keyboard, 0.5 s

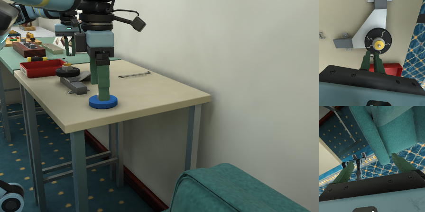R -123 194 635, 0 100 0, 32 0 -95, 110. L -371 255 1307, 0 100 0, -94 0 -33, 12. Base. Camera 380, 1 35 94, 100 -3 0

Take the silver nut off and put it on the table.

L> d23 f20 w101 x12
